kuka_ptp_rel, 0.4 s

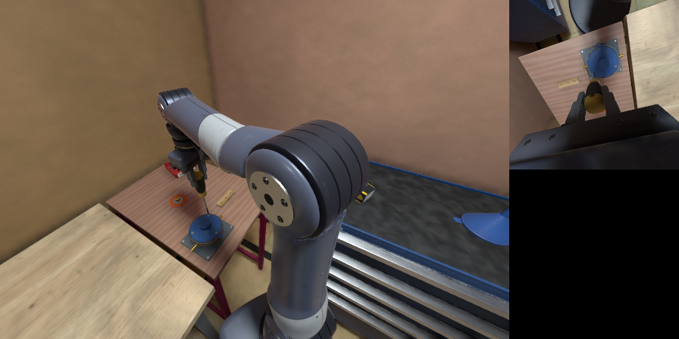R joints -18 16 73 0 91 160, 449 122 244, 1 -1 -100, -61 79 -1, 31. Torso joints 476. Base. Camera 19 121 612, 71 -30 -64, -39 -92 0

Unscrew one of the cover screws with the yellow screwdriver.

PTP_REL {A1 0.02, A2 0.55, A3 0.91, A4 0.00, A5 -1.46, A6 0.00}
GRIP(21.2)
